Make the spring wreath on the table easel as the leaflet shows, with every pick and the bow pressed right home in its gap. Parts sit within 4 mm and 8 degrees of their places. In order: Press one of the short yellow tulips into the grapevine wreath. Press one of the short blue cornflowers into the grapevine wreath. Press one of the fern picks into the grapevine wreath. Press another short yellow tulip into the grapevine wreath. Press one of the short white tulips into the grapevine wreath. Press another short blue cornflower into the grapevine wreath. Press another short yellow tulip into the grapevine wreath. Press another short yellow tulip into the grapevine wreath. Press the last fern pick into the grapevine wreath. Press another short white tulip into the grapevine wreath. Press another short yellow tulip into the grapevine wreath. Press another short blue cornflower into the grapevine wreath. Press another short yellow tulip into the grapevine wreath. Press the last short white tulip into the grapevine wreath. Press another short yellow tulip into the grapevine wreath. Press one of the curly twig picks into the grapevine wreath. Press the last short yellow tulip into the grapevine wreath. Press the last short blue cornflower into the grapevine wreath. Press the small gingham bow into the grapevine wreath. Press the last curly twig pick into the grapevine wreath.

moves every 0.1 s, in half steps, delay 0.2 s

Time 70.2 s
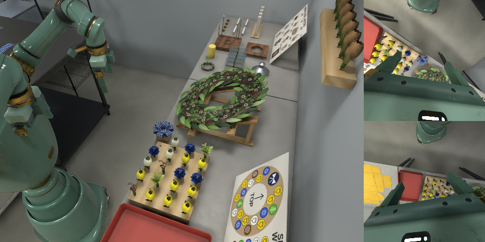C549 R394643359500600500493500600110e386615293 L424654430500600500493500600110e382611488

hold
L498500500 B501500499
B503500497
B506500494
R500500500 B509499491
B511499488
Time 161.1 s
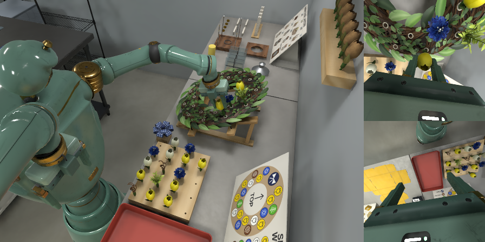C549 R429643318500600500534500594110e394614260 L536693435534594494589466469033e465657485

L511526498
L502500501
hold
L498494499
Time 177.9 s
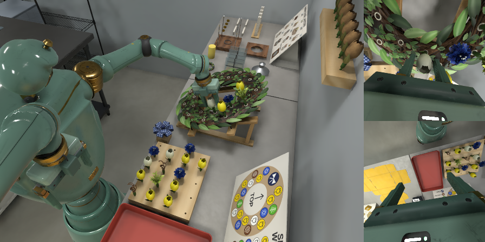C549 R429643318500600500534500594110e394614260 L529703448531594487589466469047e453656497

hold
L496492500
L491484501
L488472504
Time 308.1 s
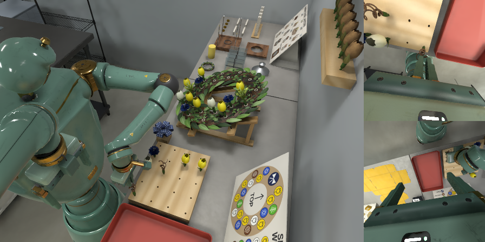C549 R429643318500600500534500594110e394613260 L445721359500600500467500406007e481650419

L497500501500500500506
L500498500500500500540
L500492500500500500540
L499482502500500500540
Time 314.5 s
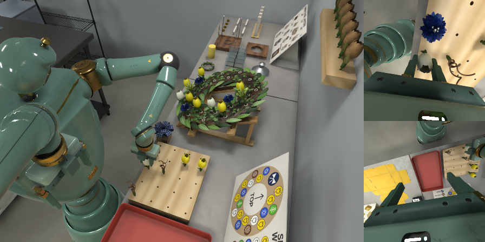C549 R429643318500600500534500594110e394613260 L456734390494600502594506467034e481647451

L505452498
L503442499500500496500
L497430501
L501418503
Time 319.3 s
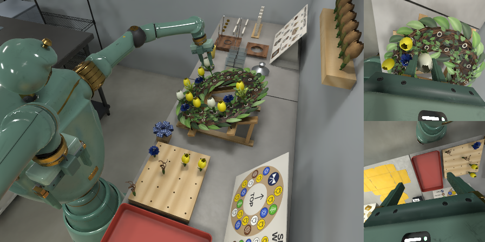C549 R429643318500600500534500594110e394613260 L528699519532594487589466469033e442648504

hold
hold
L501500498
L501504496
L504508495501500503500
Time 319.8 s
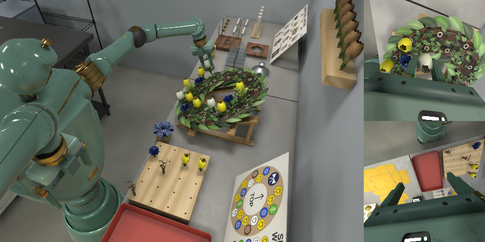C549 R429643318500600500534500594110e394613260 L529700519532594488589466469033e442648503

L505508493
L505508493501500503500
L504508495
L503508499
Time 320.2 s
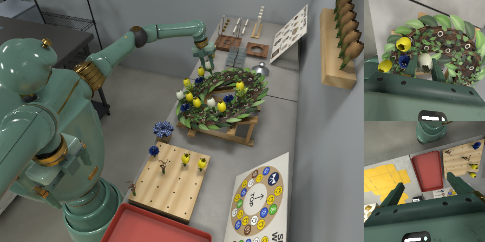C549 R429643318500600500534500594110e394613260 L530702518531594488589467469033e444648503

L504510500
L505510498
L505510498
L504510500
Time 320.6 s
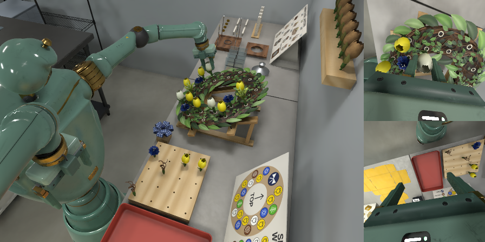C549 R429643318500600500534500594110e394613260 L531704517530595488589468469033e445648502

L504510500
L504510500
L504510500
L504512500
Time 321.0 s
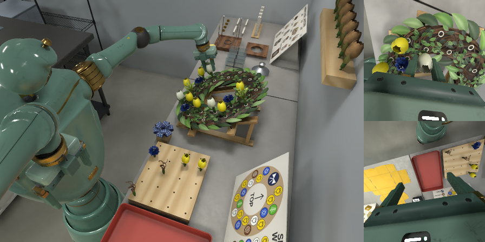C549 R429643318500600500534500594110e394613260 L532706517530595488589467469033e447648501

L504512500
L504512500
L504512500
L505516498
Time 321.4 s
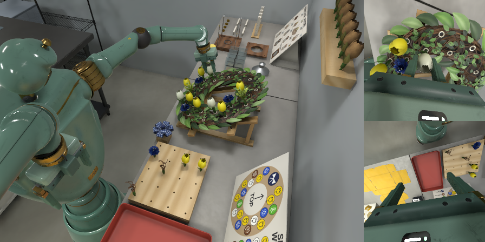C549 R429643318500600500534500594110e394613260 L533708517530594488589467469033e448648500

L507518498
L507518498
L505516498
L505516498
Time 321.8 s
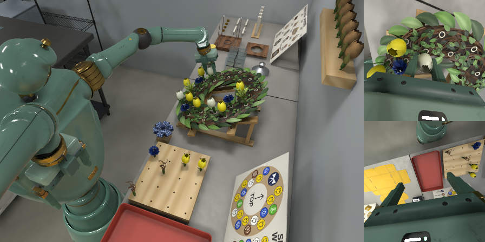C549 R429643318500600500534500594110e394613260 L533710516531594488589467469033e449648499

L505516498
L507516498
L507516498
hold
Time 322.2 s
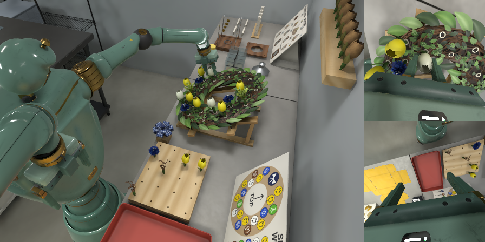C549 R428643318500600500534500594110e394613260 L534711516531594488589467469033e450649499

hold
L501508498
L498502499500500500514
L498500499
hold
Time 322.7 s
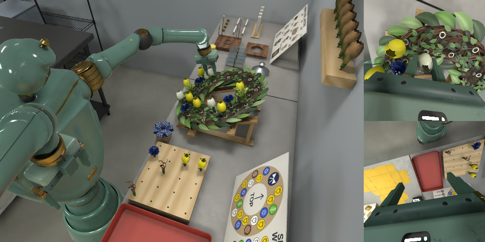C549 R428643318500600500534500594110e394613260 L534711516531595489589467469033e450649499

hold
hold
hold
hold
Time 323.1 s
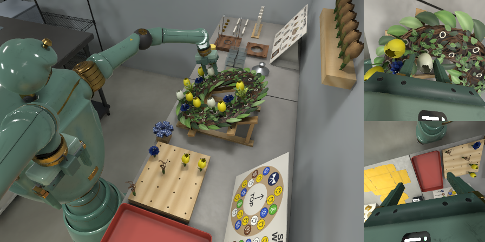C549 R429643318500600500534500594110e394613260 L534711516530595489589467469047e449649499

L496492500
L491484501
L486474503
L483464506
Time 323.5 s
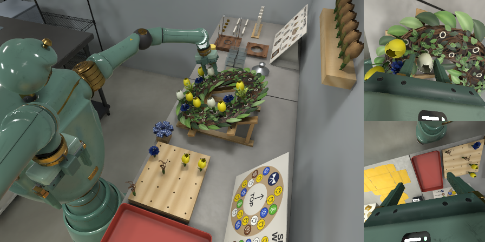C549 R429643318500600500534500594110e394613260 L534711516530595489589467469047e449649499

L478452509
L471442504
L468436482499500502500
L469436457
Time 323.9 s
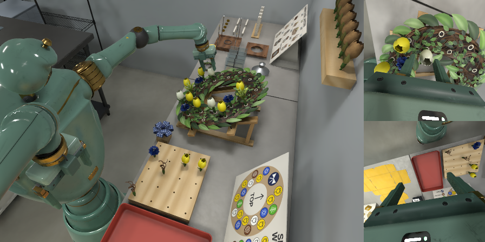C549 R429643318500600500534500594110e394613260 L530703517531594489589467469047e444648502

L477450430
L484468411500500504500
L490482400
L491488397502500507504
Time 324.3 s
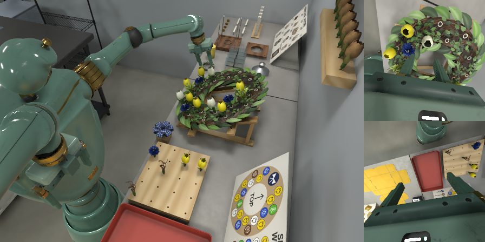C549 R429643318500600500534500594110e394613260 L525691510531595489589467469047e437651506

L493488397502502507500
L496488396501502509500
L495488398501500509500
L493488399503500510500
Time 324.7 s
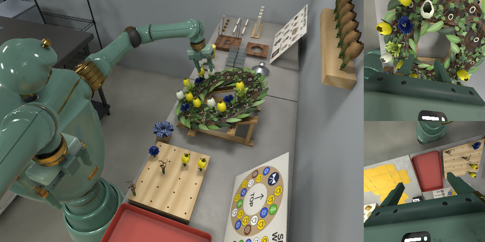C549 R429643318500600500534500594110e394613260 L523688490527596491590471469051e438650506

L493488404503500510500
L494488402502500511500
L494488402502502511500
L493488399502502511500
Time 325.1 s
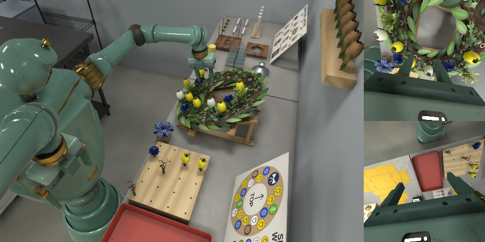C549 R429643318500600500534500594110e394613260 L522685469521597493592478468051e445645502

L493490399502500511500e550462452
L494490402503500510500
L495492400503500510500
L493500399504500512500
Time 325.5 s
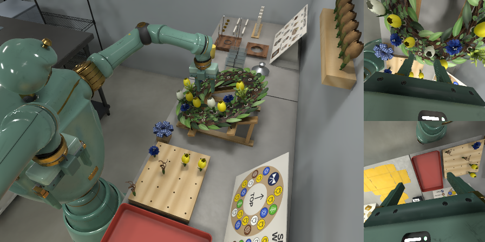C549 R429643318500600500534500594110e394613260 L521683448513599495594486468051e455638493

L493512399502500511500
L492522405503500510500
L493534410504500508500e540490432
L495544415502500507500
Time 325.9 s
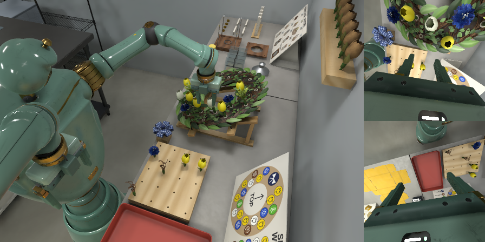C549 R429643318500600500534500594110e394613260 L520684427505600498594494468051e465632480

L496554419502500507500
L494560423502500507500
L493568427502500507500
L495572432500500504500
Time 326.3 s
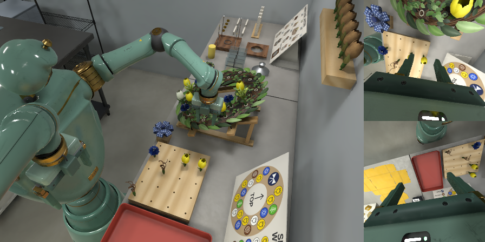C549 R429643318500600500534500594110e394613260 L519692409499600500595501468051e474632466

L496576441499502502500
L495578449499502502500e518538451
L495576462
L493570472
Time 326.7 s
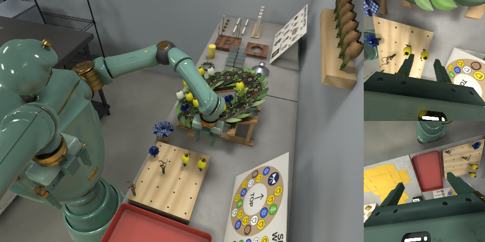C549 R429643318500600500534500594110e394613260 L517707395495600502594506467051e480638452

L494562483
L495552492
L497546497
L498542499
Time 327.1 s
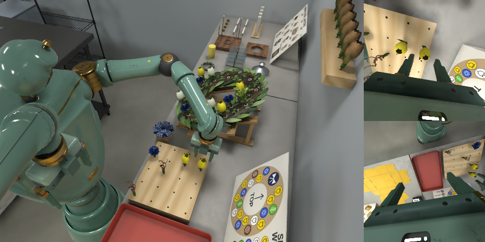C549 R429643318500600500534500594110e394613260 L516722388494600502594506467051e482646446

L498538499
L497534501
L497526501e500508494
L499516502
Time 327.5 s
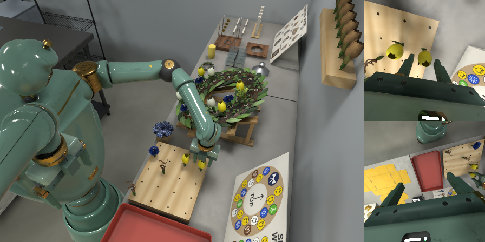C549 R429643318500600500534500594110e394613260 L516731387494600502594506467051e482652444

L499506502
hold
hold
L500498500
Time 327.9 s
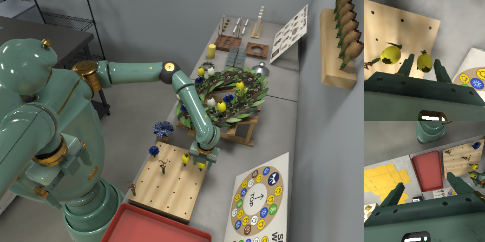C549 R429643318500600500534500594110e394613260 L515735388494600502594506467051e482653443

L500498500500500500495
hold
L498498499500500500495
hold
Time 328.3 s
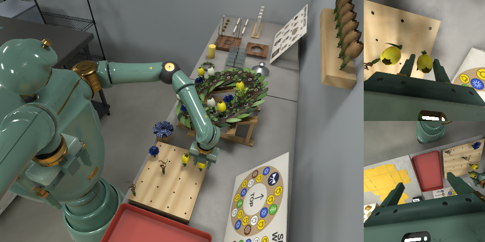C549 R429643318500600500534500594110e394613260 L515735388494600502594506467046e482653443

L500500500500500500495
L500500500
L500500500500500500495
hold
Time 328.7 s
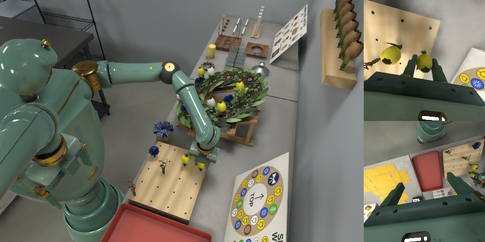C549 R429643318500600500534500594110e394613260 L516735388494600502594506467036e482653443

hold
hold
L500498500500500500495
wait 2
L500492500501500498504
L500484500
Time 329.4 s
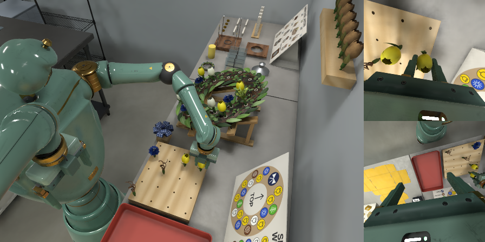C549 R429643318500600500534500594110e394613260 L515735388494600502594506467035e482653443

L501472498
L503464499
L503456499498500499504
L503450499
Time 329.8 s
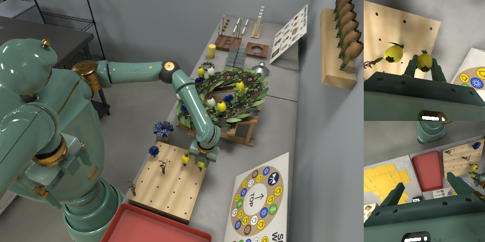C549 R429643318500600500534500594110e394613260 L515733388494600503594507467033e482651443

L503440499
L500430500
L499418502500498500500
L497410501
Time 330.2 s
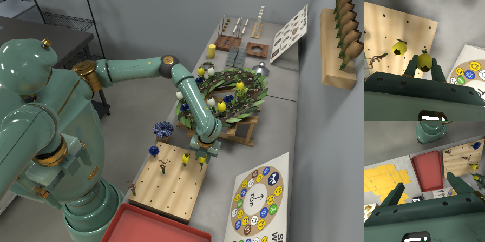C549 R429643318500600500534500594110e394613260 L516723388494600502594506467033e482646445

L501406503499500497500e490446509
L506406507498502495500
L508408512497500490500
L511408517495500485500
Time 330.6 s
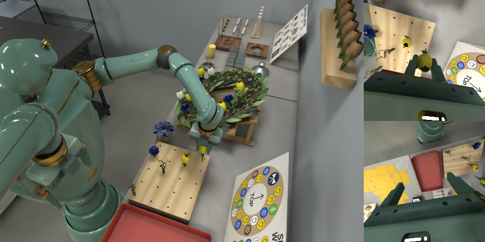C549 R429643318500600500534500594110e394613260 L516705388495600501594505467033e480636448

L512410519494500483500
L515412523492500480500
L519414524493500478500
L521418523493500478500e477468534
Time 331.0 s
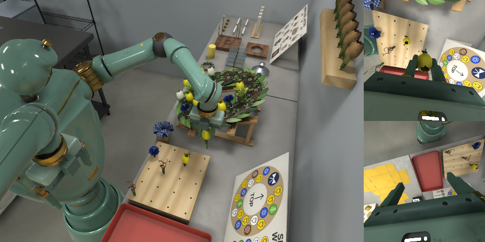C549 R429643318500600500534500594110e394613260 L518686391505600497594494467033e477627454

L527422525493500478500
L533426527492500480500
L535432526494500483500
L536436524495500485500
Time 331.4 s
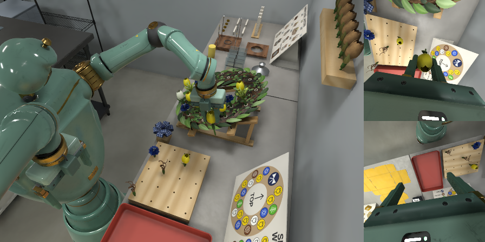C549 R429643318500600500534500594110e394613260 L523669396520598492592478468033e472621461

L532442518495500490500
L529450515498500493500
L526456512
L520464510
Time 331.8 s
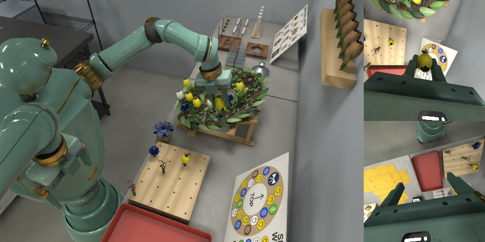C549 R429643318500600500534500594110e394613260 L530655401530595488589468469033e470619463

L514474507
L509484505
L503492503
hold
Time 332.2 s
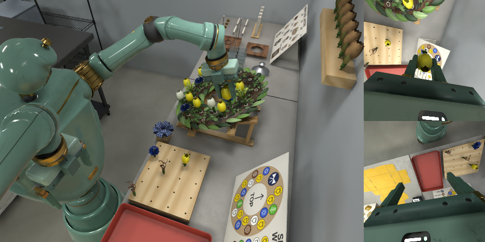C549 R429643318500600500534500594110e394613260 L534648403531594488589466469033e470617461

hold
hold
B500502500
B500508500
L499500502498500499500 B500516500
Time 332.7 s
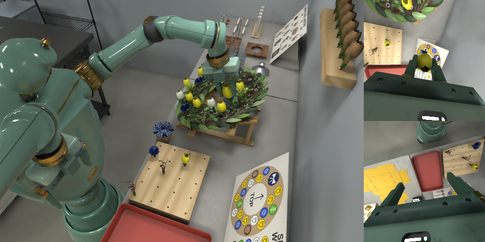C549 R429643318500600500534500594110e394613260 L535647403532594488589466469033e470617460

B500524500
B500533500
B500540500
B500546500
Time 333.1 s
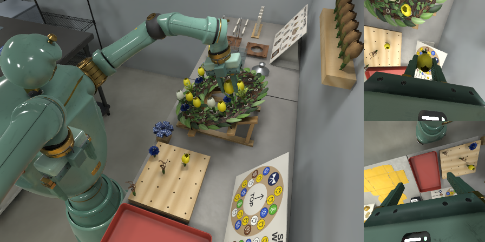C549 R432643325500600500534500594110e396613266 L537647410532594488589466469033e472617466

B500551500
B500554500
B500557501
B500558501
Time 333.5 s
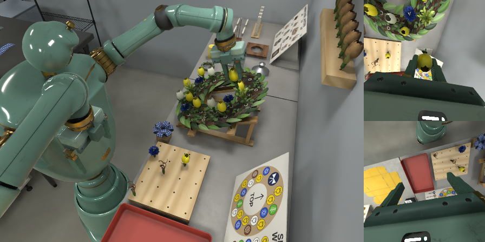C549 R438643344500600500534500594110e402613283 L544647429532594488589466469033e478617484

B500558500
B500555500
B500551500
B500547500
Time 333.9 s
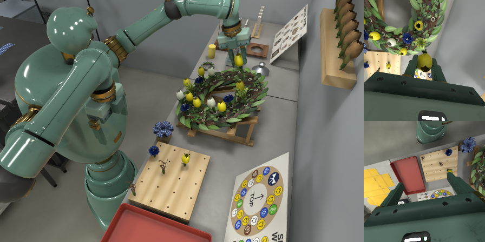C549 R447643367500600500534500594110e410613305 L552647452532594487589466469033e486617506

B500541500
B500534500
B500526500
B500517501
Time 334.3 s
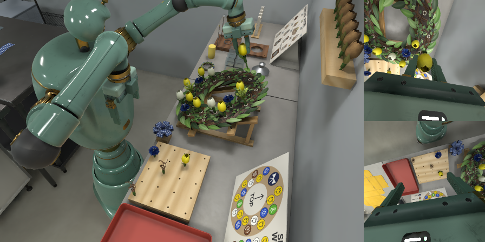C549 R453643384500600500534500594110e417613324 L559647469532594487589466469033e493617525

B500508500
hold
hold
hold
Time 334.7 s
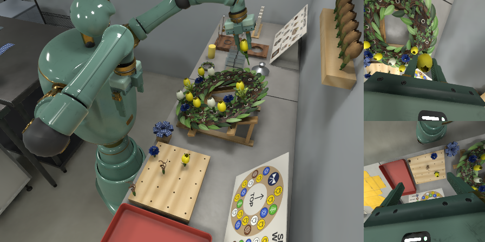C549 R455643390500600500534500594110e420613331 L561647475532594487589466469033e495617532

hold
L501506503
L505514498
L508526495
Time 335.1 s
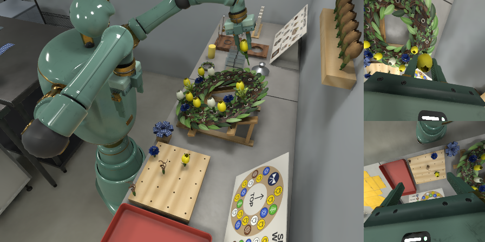C549 R455643390500600500534500594110e420613331 L561647475532594487589466469033e495617532

L515538493
L521554491
L526562488
L526562486
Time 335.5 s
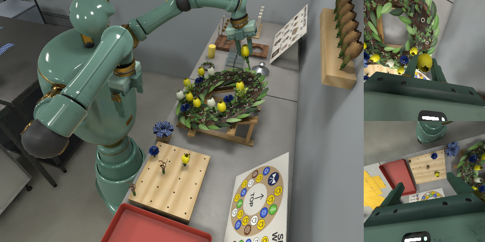C549 R455643389500600500534500594110e420613331 L563654473532594488589466469033e497619532

L526556488503500499500
L522546491
L517540494
L515534495498500499500
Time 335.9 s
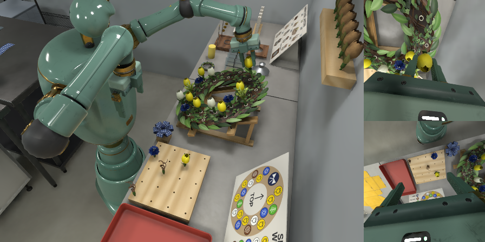C549 R455643389500600500534500594110e420613331 L569667471532594489589466469033e500626529

L513528494
L508520495
L503512497
L500506500
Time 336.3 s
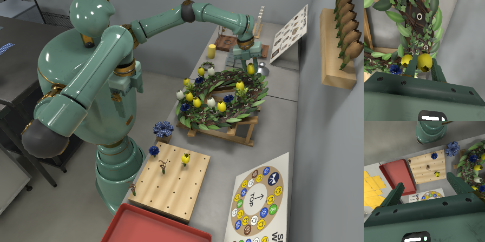C549 R455643389500600500534500594110e420613331 L572673470532594488589466469033e502630526

hold
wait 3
L500502500
L503506499503498499500
L503510497
